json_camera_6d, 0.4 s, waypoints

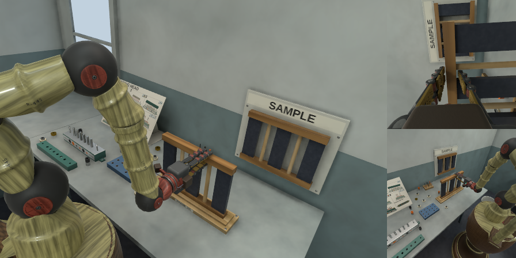R 39 110 963, 62 -34 71, -9 87 49, 36. Base. Camera 812, 9 -87 -48
{"arm": {"position": [0.039, 0.110, 0.963], "rotation": [0.781, 0.365, -0.507, -0.086, 0.867, 0.491], "gripper": 0.036}, "base": [0.000, 0.000, 0.000]}

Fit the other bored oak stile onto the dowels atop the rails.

{"arm": {"position": [0.021, 0.118, 0.940], "rotation": [0.781, 0.365, -0.507, -0.086, 0.867, 0.491], "gripper": 0.076}, "base": [0.000, 0.000, 0.000]}
